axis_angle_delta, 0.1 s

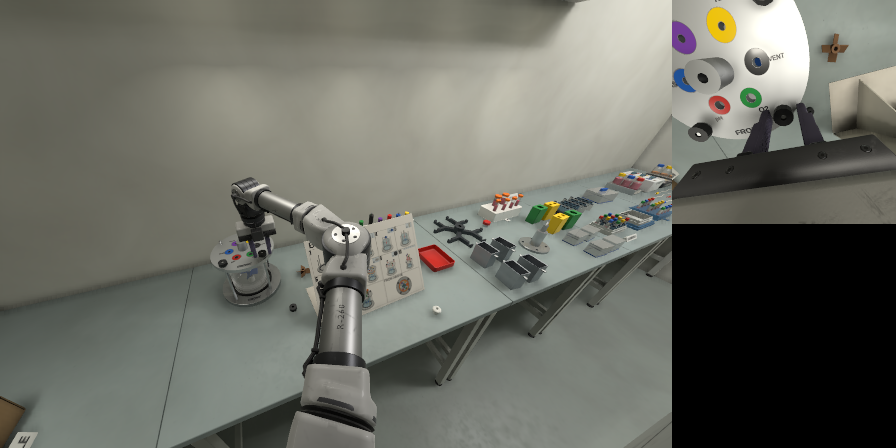R 876 7 202, -1 -1 -100, 3 -100 1, 35. Base. Camera 253 -30 700, 78 -28 -56, -34 -94 0

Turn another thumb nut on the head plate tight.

position: 0.0 0.0 0.0; rotation: 0.02 0.01 1.00 28.5
base: 0.0 0.0 0.0
